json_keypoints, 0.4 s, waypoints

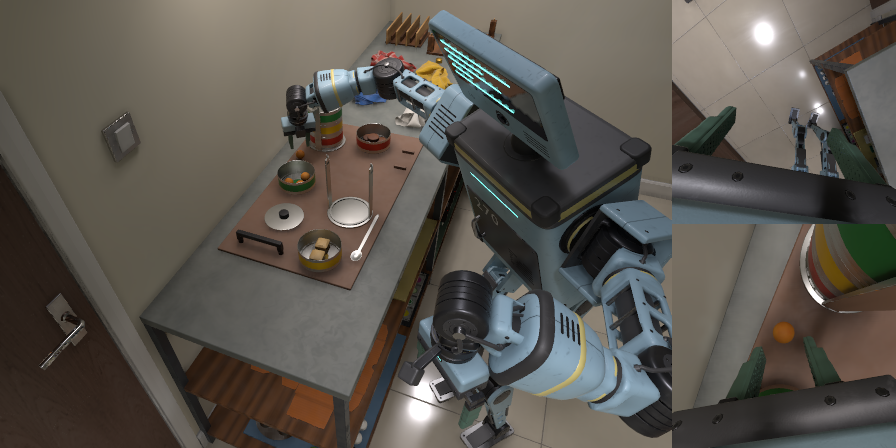R 347 -779 83, -4 -23 -97, -98 18 0, 47. L 498 340 358, 0 0 -100, 0 -100 0, 110. Base. Camera 779 627 1077, -27 -67 -69, -92 40 -4
{"right": {"points": [351.8, -751.6, 199.5, 379.5, -785.0, 82.7, 313.9, -773.3, 82.8]}, "left": {"points": [498.0, 340.4, 478.1, 498.0, 275.0, 358.4, 498.0, 405.0, 357.9]}, "base": [0.0, 0.0, 0.000]}

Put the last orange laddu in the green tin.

{"right": {"points": [351.2, -760.2, 163.8, 378.5, -795.1, 47.4, 313.0, -783.0, 47.5]}, "left": {"points": [498.1, 340.6, 478.1, 498.1, 275.1, 358.3, 498.0, 405.1, 357.8]}}
